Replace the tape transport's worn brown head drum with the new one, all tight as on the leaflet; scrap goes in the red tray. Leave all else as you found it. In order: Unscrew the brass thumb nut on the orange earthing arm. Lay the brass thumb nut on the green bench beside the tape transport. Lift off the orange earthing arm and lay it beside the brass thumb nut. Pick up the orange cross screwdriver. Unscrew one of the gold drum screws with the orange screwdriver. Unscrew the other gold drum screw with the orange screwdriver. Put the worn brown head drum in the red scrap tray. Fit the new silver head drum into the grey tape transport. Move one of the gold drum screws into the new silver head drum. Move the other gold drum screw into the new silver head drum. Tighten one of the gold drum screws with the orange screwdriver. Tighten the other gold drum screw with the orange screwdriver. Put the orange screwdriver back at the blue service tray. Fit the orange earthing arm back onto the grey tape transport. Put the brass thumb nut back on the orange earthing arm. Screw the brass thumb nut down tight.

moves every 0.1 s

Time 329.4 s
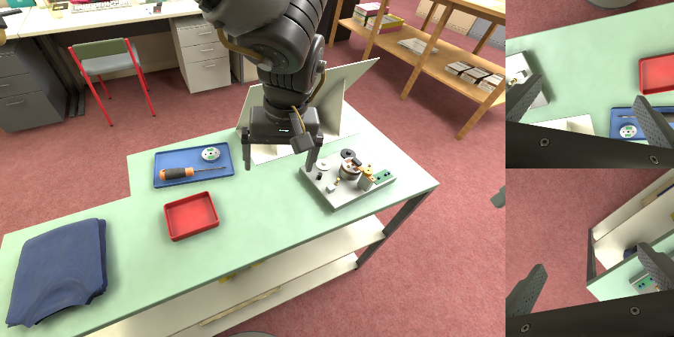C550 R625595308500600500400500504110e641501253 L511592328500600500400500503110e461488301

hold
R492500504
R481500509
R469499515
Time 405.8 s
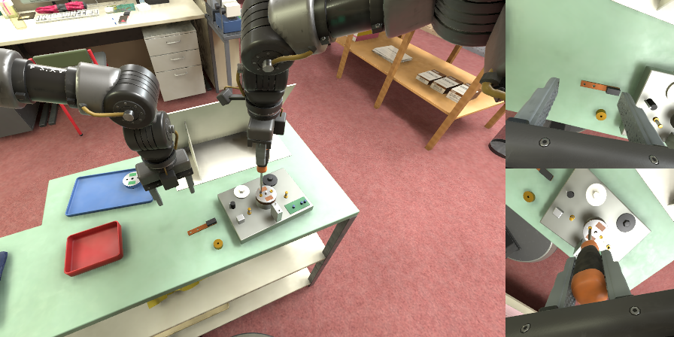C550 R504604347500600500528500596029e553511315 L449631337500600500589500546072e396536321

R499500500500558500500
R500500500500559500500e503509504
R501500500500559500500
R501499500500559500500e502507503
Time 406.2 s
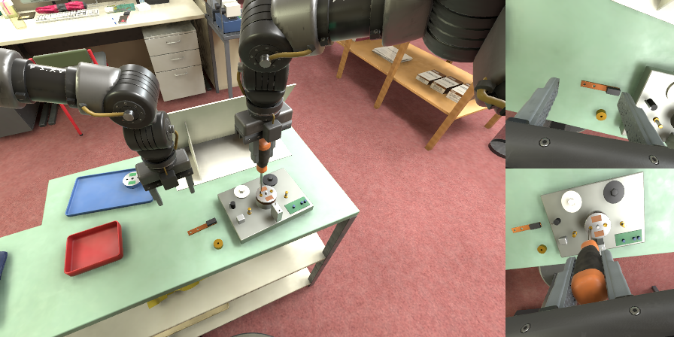C550 R504604347500600500593500538029e556515318 L449630337500600500589500546072e396536321

R501500500500558500500e500504502
R500500500500559500500e499500500
R500499500500558500500e499499500
R501499499500559500500e499499500
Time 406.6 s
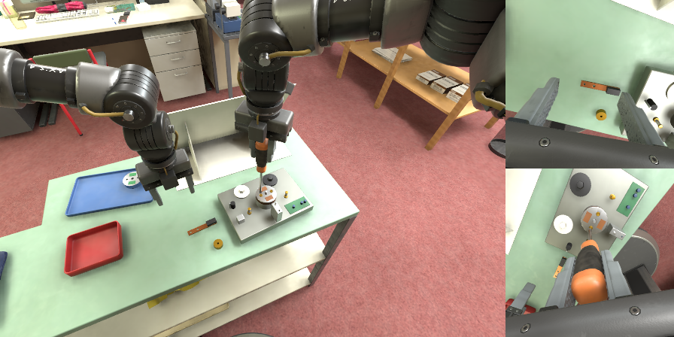C550 R504604347500600500588500452029e556516318 L449631337500600500589500546072e396536321

R501500499500559500500e500499500
R501500499500559500500e500500500
R501500499500559500500e500500500
R500500499499559500500e500501500
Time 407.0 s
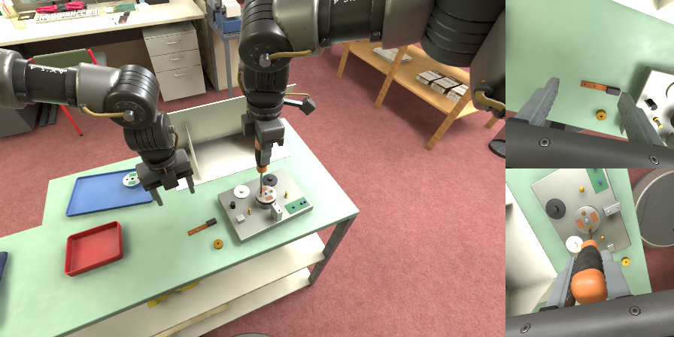C550 R504604347500600500516500401029e556516318 L449631337500600500589500546072e396536321

R500499499500558500500e500500500
R500500499500559500500e500500500
R500502499500557500500e501500500
R500505500500546500500
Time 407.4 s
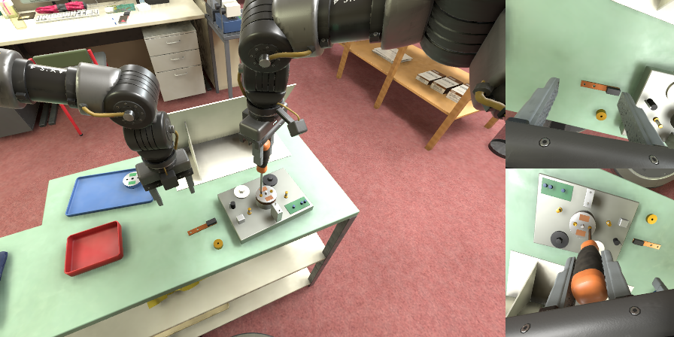C550 R504605347500600500435500424029e556517318 L449631337500600500589500546072e396536321

R500507500500532500500
R500505500500516501500
hold
R500502499500500500500
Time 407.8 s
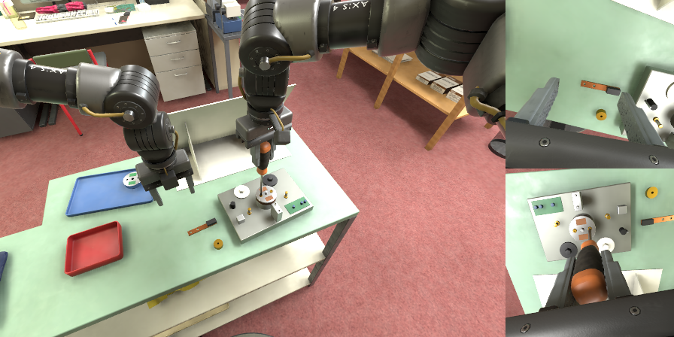C550 R504606347500600500415500447029e557519319 L449631337500600500589500546072e396536321

hold
R500502500499496500500
R500502500499475500500
R500502500500452500500e496490496 L500500500
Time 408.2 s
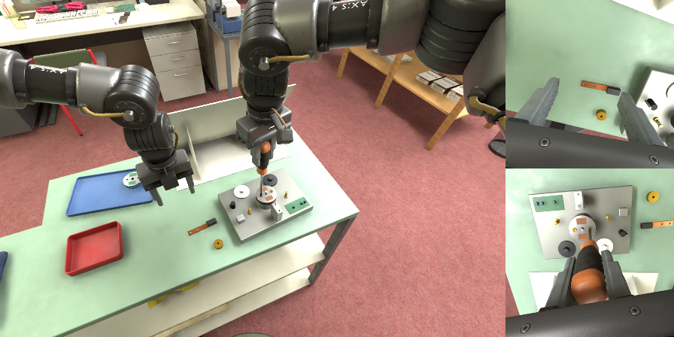C550 R504606347500600500424500435029e556519319 L449631337500600500589500546072e396536321

R500502500500442500500
R500502500500440500500e494487494
R499502501500440500500
R499502501500441500500
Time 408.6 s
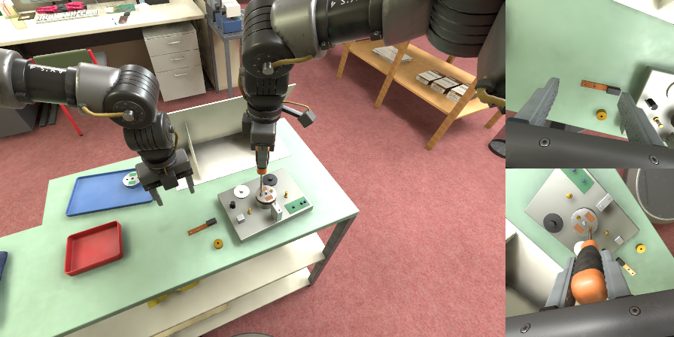C550 R504606347500600500502500400029e554513317 L449630337500600500589500546072e396536321

R499502500500441500500e492487493
R499502500500440500500
R499502500500440500500
R499502500500439500500e495494497
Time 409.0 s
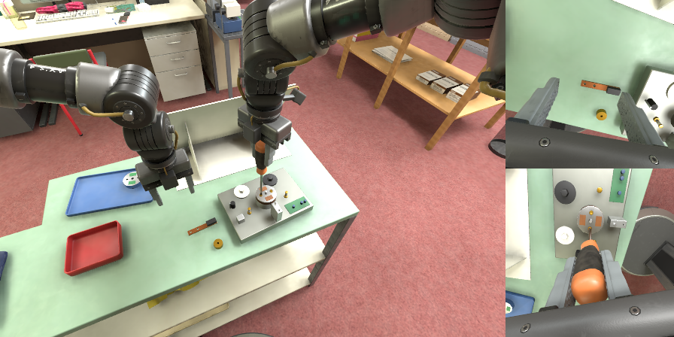C550 R504606347500600500578500438029e550507314 L449630337500600500589500546072e396536321

R499502500500439500500e499499500
R499502500500440501500
R500502500500440501500e501500500
R499502500500441501500e503503502
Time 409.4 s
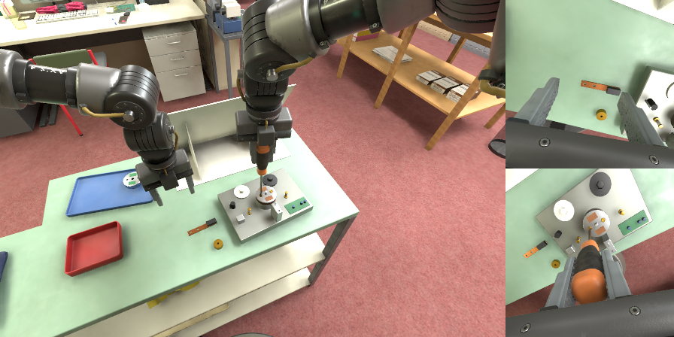C550 R504606347500600500597499523029e549506313 L449631337500600500589500546072e396536321

R499502500500441500500e502502501
R499502500500440501500e501500500
R500502500500440501500e502501501
R500502499500441501500e503502502
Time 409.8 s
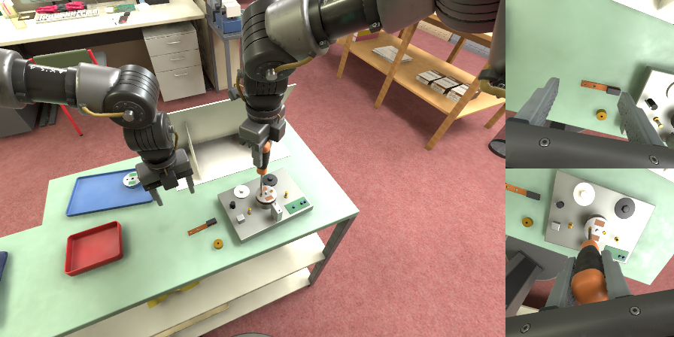C550 R504606347501600500543500590029e549506313 L449631337500600500589500546072e396536321

R500502499500440501500e502501501
R500502500499440501500e502501501
R500502500499440500500e502503502
R500501499500446500500
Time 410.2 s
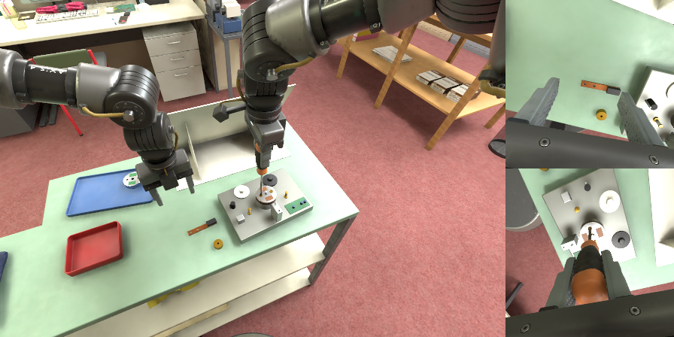C550 R504606347501600500457500590029e550507313 L449631337500600500589500546072e396536321

R500497499500477501500
R500493500500512501500
R499493500499538501500
R500497500499552500500
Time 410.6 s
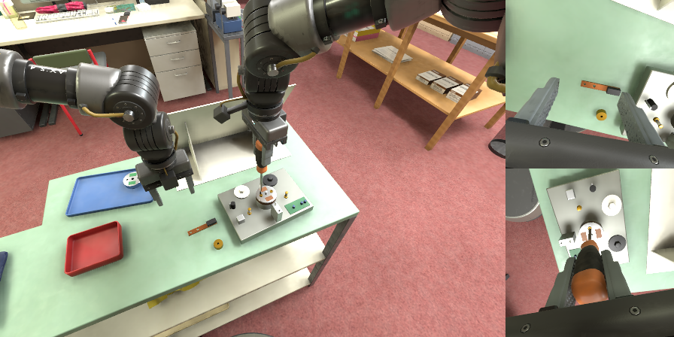C550 R504604346500600500463500593029e551507313 L449631337500600500589500546072e396536321

R500500501500557500500
R500499501501558500500
R500500500500559500500
R500500500500558500500e503511505
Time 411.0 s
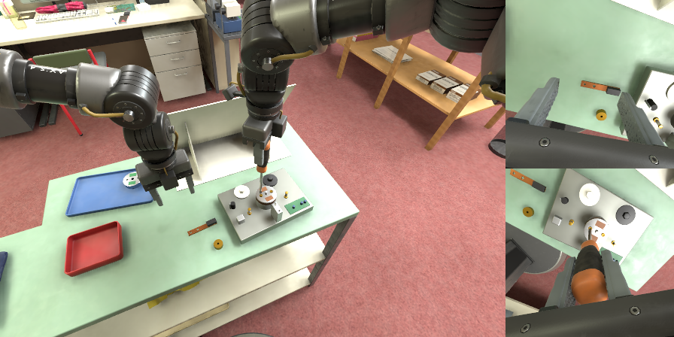C550 R503604347500600500548500588029e555513316 L449631337500600500589500546072e396536321

R500500501500559500500
R500500500500559500500
R501500500500558500500e501504502
R501500500499558500500e499500500
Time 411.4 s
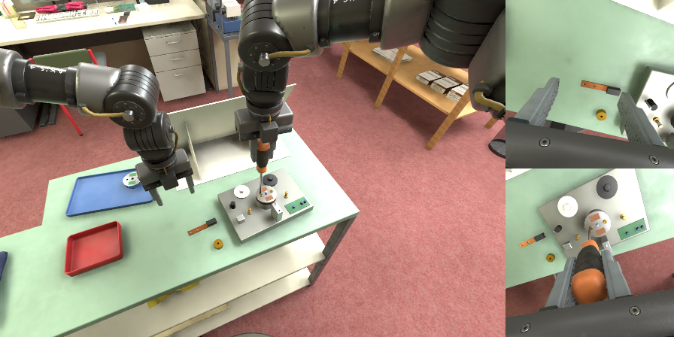C550 R504604347500600500599500517029e556516318 L449631337500600500589500546072e396536321

R500499499500559500500e499498499
R501499499500560500500e500500500
R501499500500559500500e500500500
R501500500500558500500e499500500
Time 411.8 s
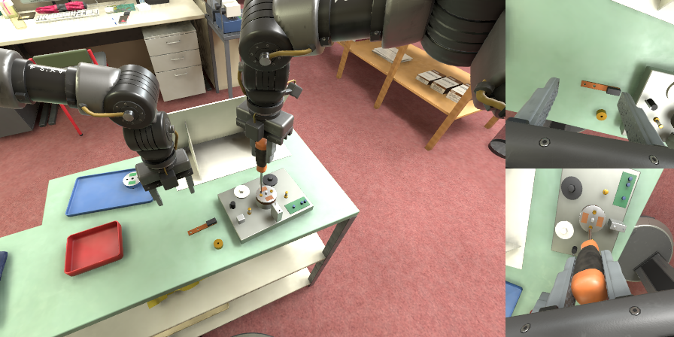C550 R504604347500600500575500434029e556516318 L449631337500600500589500546072e396536321

R501500499500559500500e500501501
R501500499500559500500e500500500
R500500499500559500500e500501500
R500499499500558500500e500500500
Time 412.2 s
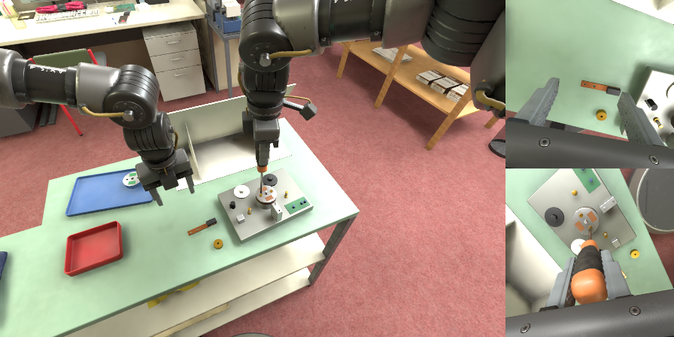C550 R504604347500600500495500400029e556516318 L449631337500600500589500546072e396536321

R500500499500559500500e500500500
R500502499500558501500e500501501
R500506499500546501500
R500507500500530500500
